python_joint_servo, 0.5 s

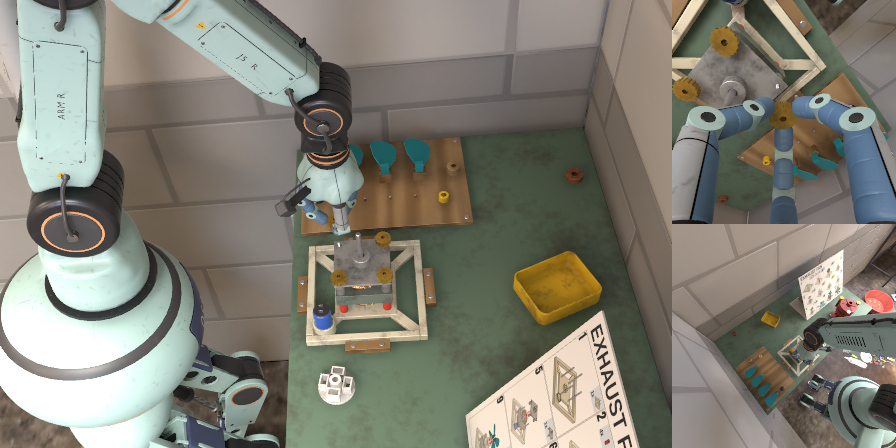R joints 8 4 132 9 39 -107, 314 -24 143, -3 8 -100, -4 100 8, 19, tips 0 -17 146, 15 8 146, -15 9 146. Torso joints 275. Base. Camera 215 -779 1035, 8 64 -77, 96 -25 -10
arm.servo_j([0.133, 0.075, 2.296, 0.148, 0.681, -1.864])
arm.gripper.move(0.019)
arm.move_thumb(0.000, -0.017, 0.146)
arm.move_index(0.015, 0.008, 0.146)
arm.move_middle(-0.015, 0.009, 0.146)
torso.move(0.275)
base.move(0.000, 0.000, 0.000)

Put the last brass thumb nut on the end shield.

arm.servo_j([0.132, 0.137, 2.319, 0.156, 0.598, -1.878])
arm.gripper.move(0.004)
arm.move_thumb(0.000, -0.008, 0.142)
arm.move_index(0.002, 0.001, 0.139)
arm.move_middle(-0.003, 0.001, 0.139)
